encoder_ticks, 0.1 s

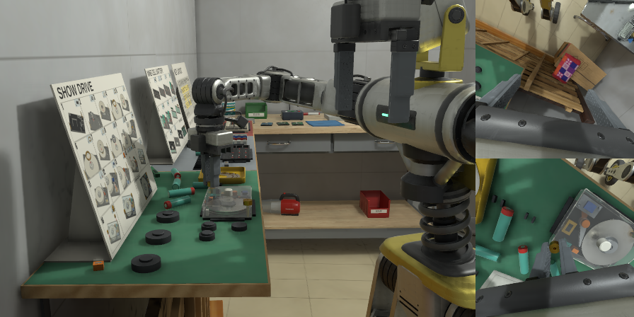R joints 104 71 -100 116 -85 92 -162, 382 -313 1055, 0 -1 -100, -44 90 0, 16. L joints 155 54 -114 110 -46 106 -126, 310 240 1284, 0 0 -100, 0 100 0, 110. Torso joints 478. Base. Camera 608 734 1348, -26 -94 -22, -96 27 -2
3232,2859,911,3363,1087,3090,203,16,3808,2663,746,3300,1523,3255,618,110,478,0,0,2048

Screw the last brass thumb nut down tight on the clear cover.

3231,2860,914,3364,1087,3091,271,9,3808,2663,746,3300,1523,3255,617,110,478,0,0,2048
